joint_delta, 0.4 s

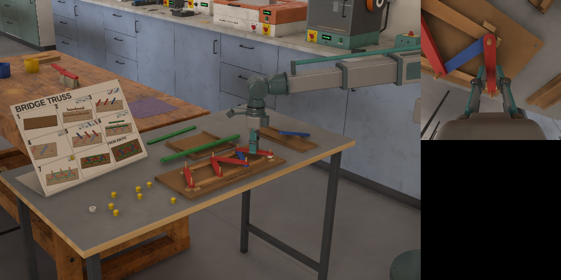R joints -56 84 170 171 0 -84 26, 498 658 45, 0 0 -100, 50 -86 0, 19. Torso joints 671. Base. Camera -700 1912 790, 70 -61 -38, -65 -76 1

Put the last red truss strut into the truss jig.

R500500500500500500500514
